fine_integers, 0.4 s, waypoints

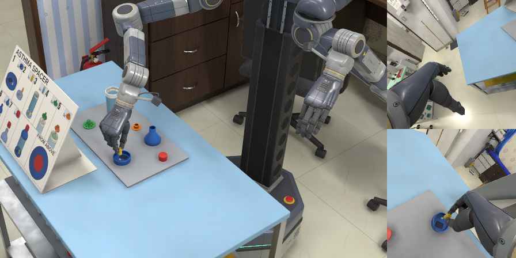R 654 -110 67, 0 0 -100, 100 9 0, 2, tips 15 33 124, 16 56 126, 6 45 63, -10 42 56, -22 41 51. L 394 394 275, 0 0 -100, -100 0 0, 96, tips 15 12 123, 21 -106 124, 4 -106 125, -13 -107 122, -28 -104 102. Base. Camera 1625 888 1251, -63 -46 -62, -61 79 4
65425,-11034,6686,21149,23181,20,227,1526,3322,12416,1598,5590,12589,632,4506,6251,-994,4189,5616,-2177,4149,5090,39368,39378,27486,22184,-22190,1,9600,1507,1205,12307,2108,-10568,12423,400,-10621,12530,-1251,-10689,12155,-2811,-10438,10222,0,0,0

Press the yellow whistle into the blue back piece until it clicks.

65447,-11013,6300,21152,23190,59,0,1595,4411,12100,1730,4486,12205,629,4504,6235,-1040,4139,5675,-2140,4150,5080,39392,39368,27510,22178,-22183,3,9600,1507,1205,12307,2108,-10568,12423,400,-10621,12530,-1251,-10689,12155,-2811,-10438,10222,-2,1,2
